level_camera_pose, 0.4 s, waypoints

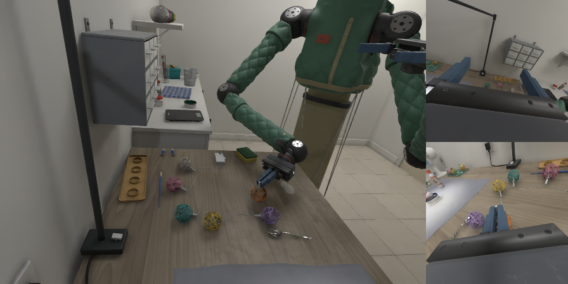R 213 466 662, -71 30 -64, -66 4 75, 5. L 381 17 562, -99 7 -9, -10 -5 99, 110. Camera 557, 4 44 90, 100 -10 0
R553617415429530436434504575005 L595504391401507491490495599110

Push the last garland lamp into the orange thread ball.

R551616416437556445441511580000 L595504391401507490490495599110
